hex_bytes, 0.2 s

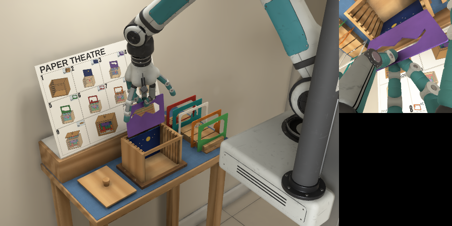R -69 706 1220, 3 99 15, -67 -9 74, 1, tips 0 -8 147, 93 -31 143, 7 7 147, -6 5 150, -93 -31 143. Base. Camera 1757, 1 52 85, 100 -1 0

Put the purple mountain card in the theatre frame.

80F7FE83D7AA7A07B1FFF800800800800800800800800800800800800800800800800800800
